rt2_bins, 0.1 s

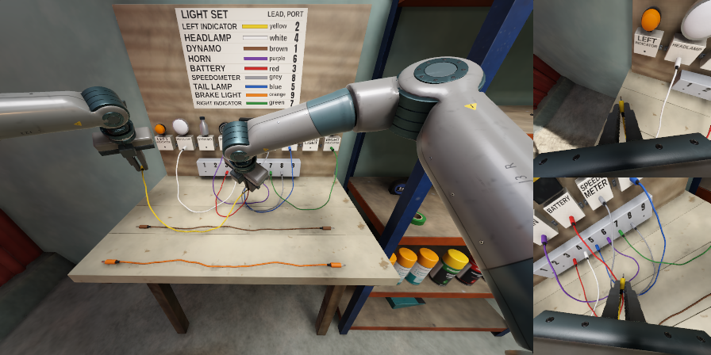R 665 53 103, 57 -2 -82, -54 -76 -35, 11. L 704 436 162, 49 28 -83, 48 -87 -1, 11. Base. Camera 146 2 448, 86 -1 -51, -1 -100 0

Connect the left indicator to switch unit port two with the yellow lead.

0 132 145 132 132 124 142 255 136 129 132 128 128 113 254 128 128 128
